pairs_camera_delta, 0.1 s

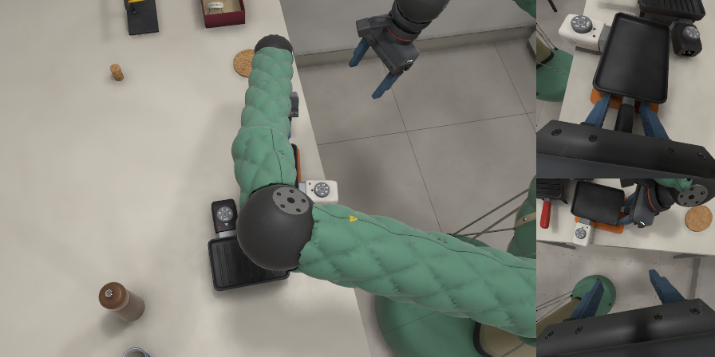R 208 -214 990, -31 51 80, -48 -81 33, 79. L 13 -83 1115, 0 89 46, -100 2 -3, 50. Camera 1017, 4 -40 -92

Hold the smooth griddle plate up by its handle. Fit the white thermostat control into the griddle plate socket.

R: position x=+0 y=+0 z=+0 rotation rx=+0.0 ry=-0.1 rz=+0.0 | L: position x=-1 y=+0 z=+0
